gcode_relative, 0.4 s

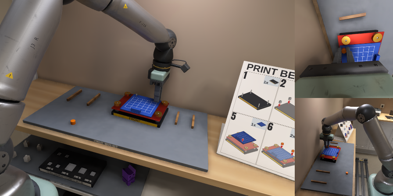R 523 -254 915, -1 0 -100, -100 7 1, 15. Camera -142 -354 1261, 87 18 -46, 25 -96 9

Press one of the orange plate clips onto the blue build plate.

G91 G1 X0.0 Y0.1 Z0.0 A0.0 B0.0 C0.0 S29.8
